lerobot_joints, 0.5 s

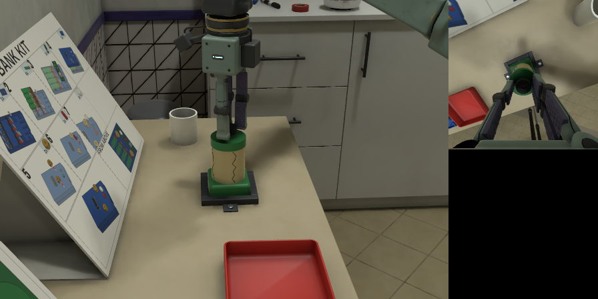R joints 56 105 -79 114 109 -94 -100, 655 25 128, 0 0 -100, -35 -94 0, 35. Torso joints 618. Camera 659 812 474, 0 -89 -45, -100 0 -1
{"j1.pos": 56.1, "j2.pos": 105.4, "j3.pos": -78.6, "j4.pos": 113.7, "j5.pos": 108.9, "j6.pos": -94.0, "j7.pos": -100.0, "grip.pos": 29, "t1.pos": 617.7}

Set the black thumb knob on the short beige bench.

{"j1.pos": 57.1, "j2.pos": 110.0, "j3.pos": -81.3, "j4.pos": 113.7, "j5.pos": 111.9, "j6.pos": -89.6, "j7.pos": -37.9, "grip.pos": 29, "t1.pos": 617.4}
